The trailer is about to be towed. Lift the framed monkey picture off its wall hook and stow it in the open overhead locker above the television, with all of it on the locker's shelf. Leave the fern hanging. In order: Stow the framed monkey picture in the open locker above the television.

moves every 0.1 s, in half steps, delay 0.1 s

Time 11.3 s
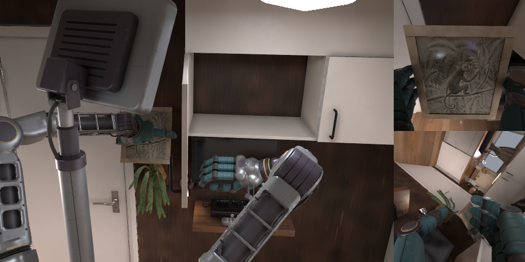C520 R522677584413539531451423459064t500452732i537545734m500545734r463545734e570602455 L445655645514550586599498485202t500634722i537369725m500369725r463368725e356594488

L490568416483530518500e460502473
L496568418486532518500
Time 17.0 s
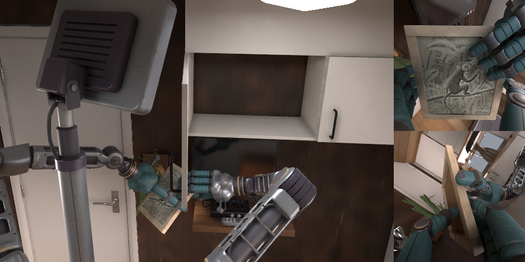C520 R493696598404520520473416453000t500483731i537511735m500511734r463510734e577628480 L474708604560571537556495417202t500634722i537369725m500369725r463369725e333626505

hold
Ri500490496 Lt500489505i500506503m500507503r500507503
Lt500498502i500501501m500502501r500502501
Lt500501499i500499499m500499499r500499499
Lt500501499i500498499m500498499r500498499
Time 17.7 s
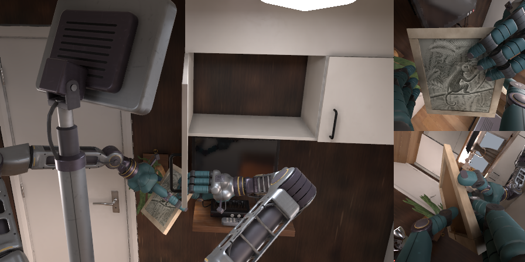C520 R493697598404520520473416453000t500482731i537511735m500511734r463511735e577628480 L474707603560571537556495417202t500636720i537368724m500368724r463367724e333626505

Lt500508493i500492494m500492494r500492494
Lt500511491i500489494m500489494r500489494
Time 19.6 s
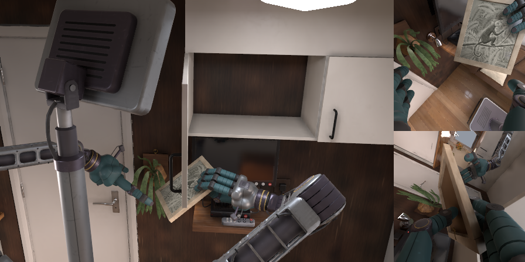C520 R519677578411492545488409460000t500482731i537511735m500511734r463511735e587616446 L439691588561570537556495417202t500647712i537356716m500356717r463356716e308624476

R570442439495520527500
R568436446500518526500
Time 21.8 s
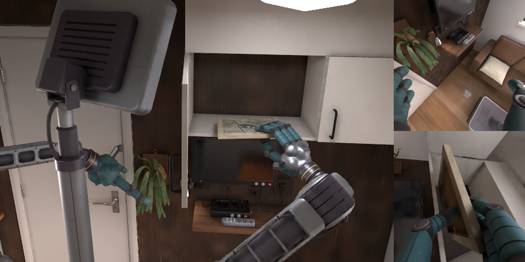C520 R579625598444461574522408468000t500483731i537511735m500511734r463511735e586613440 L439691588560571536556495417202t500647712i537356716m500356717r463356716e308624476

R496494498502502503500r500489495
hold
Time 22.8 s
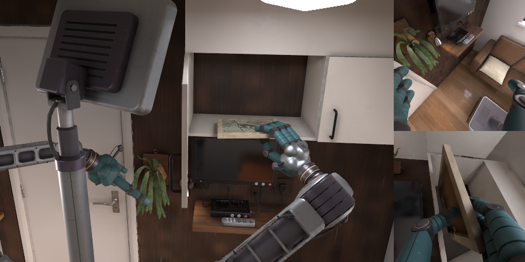C520 R579625598445461574523408468000t500482731i537511735m500511734r463511735e586613440 L439691588560571537556495417202t500647712i537356716m500356717r463356716e308624476

R496494498
R496498505
R498506515504502502500
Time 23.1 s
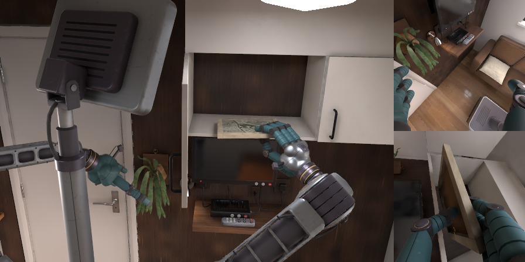C520 R579626598445461574523408468000t500483731i537511735m500511734r463511735e586613440 L439691588560571536556495417202t500647712i537356716m500356717r463356716e308624476

R498514527506502506500
R500520533506502506500
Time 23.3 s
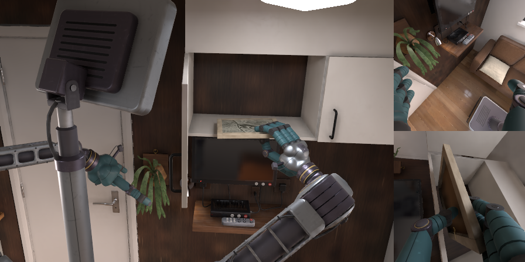C520 R579626600445460573523408467000t500483731i537511735m500511734r463511735e587614441 L439691588560571537556495417202t500647712i537356716m500356717r463356716e308624476

R496520528506502506500
R498516515
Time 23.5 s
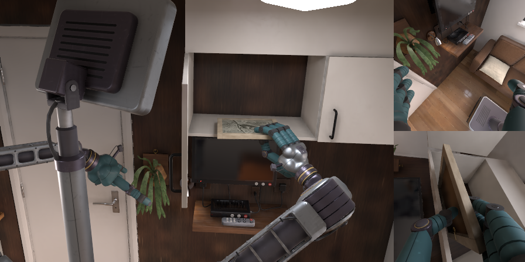C520 R579629603446458573524409466000t500482731i537511735m500511734r463511735e589619444 L439691588560571537556495417202t500647712i537356716m500356717r463356716e308624476

R496512505
R496510500501502502500
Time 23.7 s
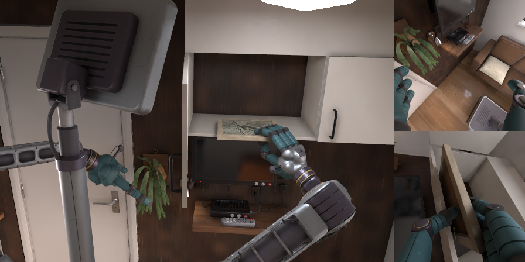C520 R580632606447456573525410464000t500482731i537511735m500511734r463511735e591622447 L439691588560571536556495417202t500647712i537356716m500356717r463356716e308624476

R496506498
hold
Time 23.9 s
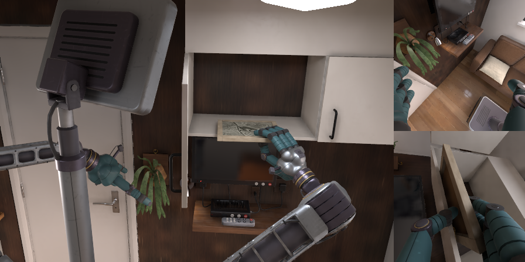C520 R579634606447456573525410464000t500483731i537511735m500511734r463511735e591623447 L439691587560571537556495417202t500647712i537356716m500356717r463356716e308624476

hold
R496494498
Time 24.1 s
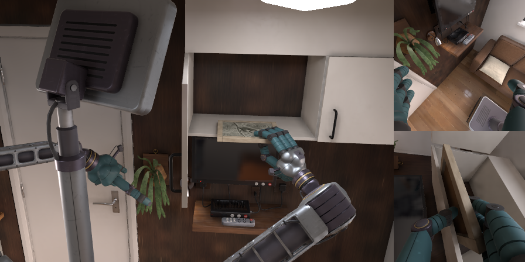C520 R580634606448456573525410464000t500483731i537511735m500511734r463511735e591623447 L439691588560571536556495417202t500647712i537356716m500356717r463356716e308624476

R496496498499500498500t500515494i500491496m500492497
R497494495495500496500t500507498i500496499m500496499r500495498
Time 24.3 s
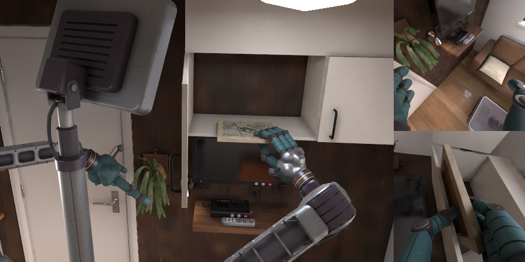C520 R580635606447457573525410465000t500483731i537511735m500511734r463511735e591623447 L439691588560571536556495417202t500647712i537356716m500356717r463356716e308624476

R499492494490500492500t500499500i500501500m500501500r500501500
R499492494484500489500t500499500
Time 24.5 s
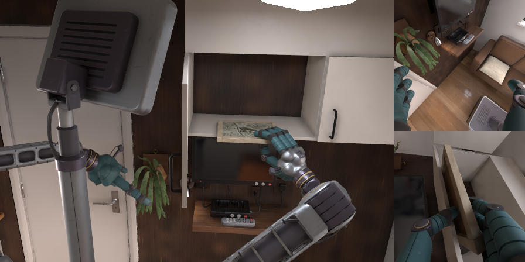C520 R580634606446461575522408468001t500482731i537511735m500511735r463511735e590620446 L439691588560571536556495417202t500647712i537356716m500356717r463356716e308624476

R499494494482500486500t500498500i500502500m500502500r500502500
R499494494480500487500t500498500i500502500m500502500r500502500
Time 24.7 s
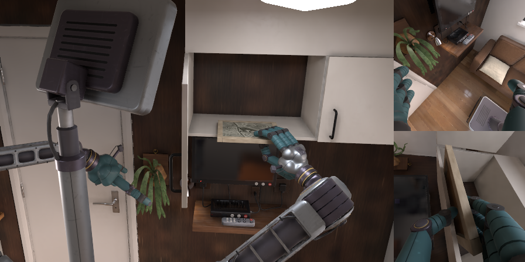C520 R580634606445467576519406473003t500481731i537512735m500512735r463512735e588618445 L439691588560571536556495417202t500647712i537356716m500356717r463356716e308624476

R499496494479500485500t500496500i500504500m500504500r500504500
R497496495479500485500t500490500i500512500m500511500r500510499
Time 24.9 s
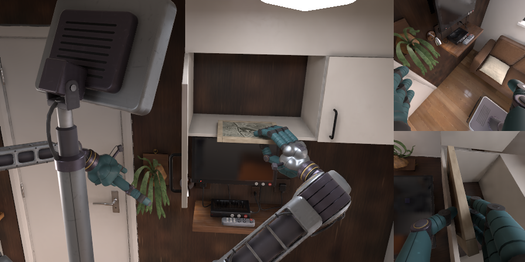C520 R580634606443475578515403480006t500480731i537514735m500514735r463514735e585614444 L439691588560571536556495417202t500647712i537356716m500356717r463356716e308624476

R499496494480502484500t500485500i500516499m500516499r500518499
R493494488482502486500t500486501i500515500m500515500r500517500
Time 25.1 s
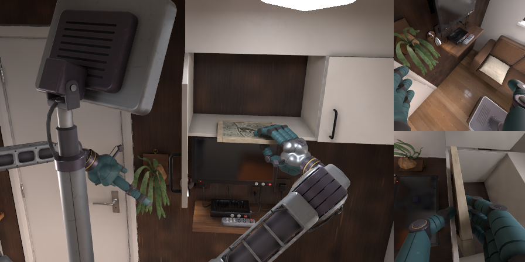C520 R580635606442484580510401487017t500474732i537520735m500520735r463519735e582609443 L439691588560571536556495417202t500647712i537356716m500356717r463356716e308624476

R484494479482504486500t500492500m500510500r500511500
R466494460486506490500t500498500r500504500
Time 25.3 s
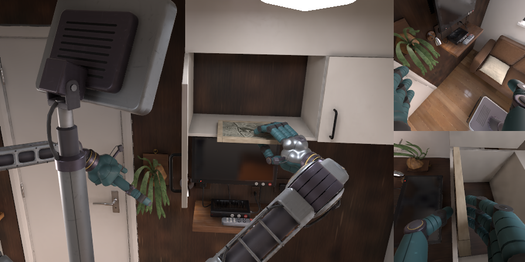C520 R580635604442492581505400494036t500466732i537530735m500530735r463531735e579605442 L439691588560571536556495417202t500647712i537356716m500356717r463356716e308624476

R445494438490510492500i500502500
R432496422492512495500
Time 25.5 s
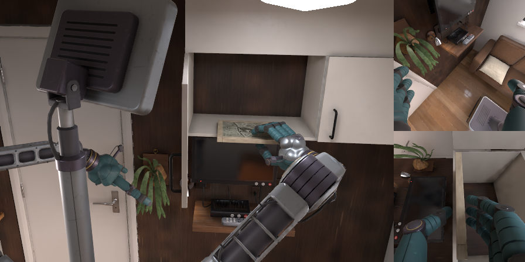C520 R576635600445497583502400498039t500464732i537532735m500532735r463533734e573599438 L439691588560571536556495417202t500647712i537356716m500356717r463356716e308624476

R426494416492512495500
R429502421491512494500
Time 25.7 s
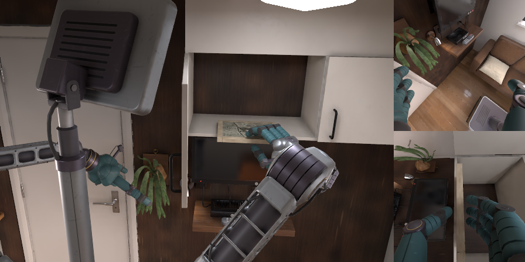C520 R567635590451500587500400501040t500465732i537533735m500533735r463533734e557585428 L439691587561571536556494417202t500647712i537356716m500356717r463356716e308625476

R436510432491508494500
R453520452491504494500
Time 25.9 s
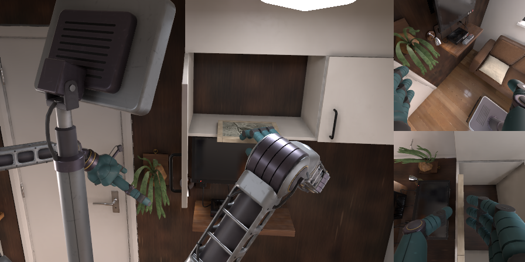C520 R562636584455503589498400503040t500465732i537533735m500533735r463533734e550581425 L439691587561571536556494417202t500647712i537356716m500356717r463356716e308625476

R472530475492502495500
R489526490493498497500
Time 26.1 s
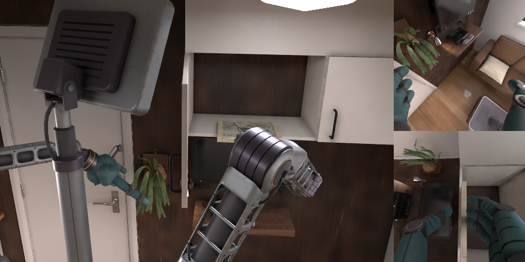C520 R557639579458507591496400506040t500465732i537533735m500533735r463533734e540576421 L438691588561571536556494417202t500647712i537356716m500356717r463356716e308625476

R498514497
hold
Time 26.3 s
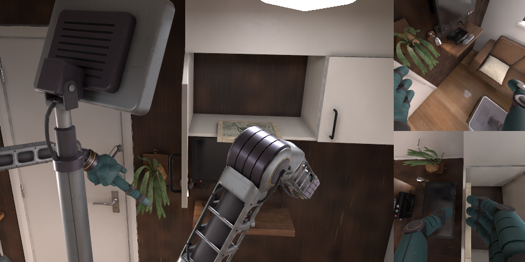C520 R557642579458509590496400508040t500465732i537533735m500533735r463533734e540576421 L439691588561571536556495417202t500647712i537356716m500356717r463356716e308625476

hold
hold
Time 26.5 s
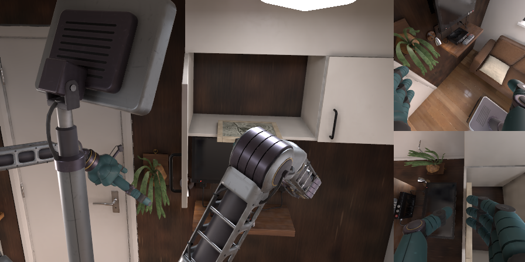C520 R557642579457509590496400508040t500465732i537533735m500533735r463533734e541576421 L439691588560571536556495417202t500647712i537356716m500356717r463356716e308624476

R501494509
R506494525
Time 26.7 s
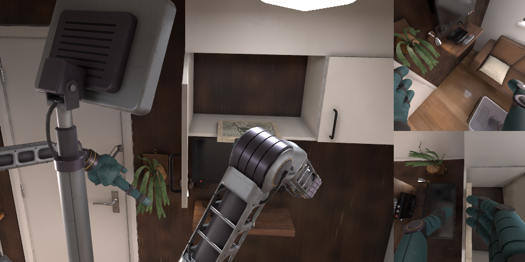C520 R557641580457509590496400508040t500465732i537533735m500533735r463533734e542576422 L439691587560571537556495417202t500647712i537356716m500356717r463356716e308624476

R507494541
R509496551
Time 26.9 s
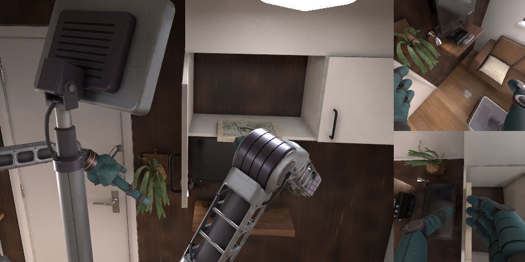C520 R558641584456509589496400508040t500465732i537533735m500533735r463532734e545578423 L439691587560571537556495417202t500647712i537356716m500356717r463356716e308624476

R507496560
R504496563
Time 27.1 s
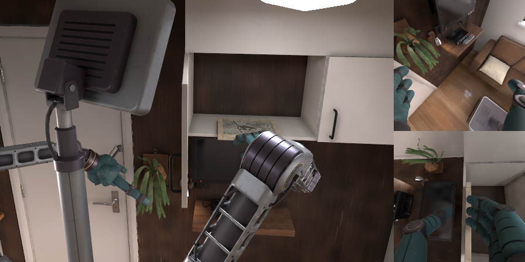C520 R559641591456509589496400508040t500465732i537533735m500533735r463532734e550581426 L439691588560571537556495417202t500647712i537356716m500356717r463356716e308624476

R503496564r500501501
R501496566e550534530
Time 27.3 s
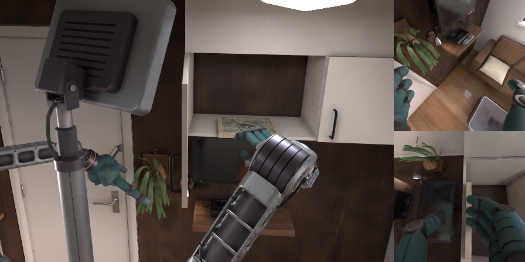C520 R560641596456509589496400508040t500465732i537533735m500533735r463532734e553582428 L439691588560571537556495417202t500647712i537356716m500356717r463356716e308624476

R502494560
R504494552
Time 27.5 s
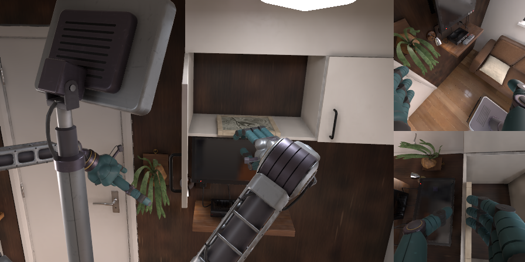C520 R560641605456509589496400508040t500465732i537533735m500533735r463532734e560588432 L439691588560571537556495417202t500647712i537356716m500356717r463356716e308624476

R501494539501502502500
R499496529
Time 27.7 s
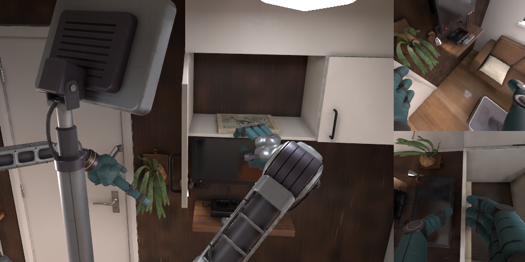C520 R561641610455509589496400508040t500465732i537533735m500533735r463532734e563590435 L439691588560571537556495417202t500647712i537356716m500356717r463356716e308624476

R498496515r500502501
hold
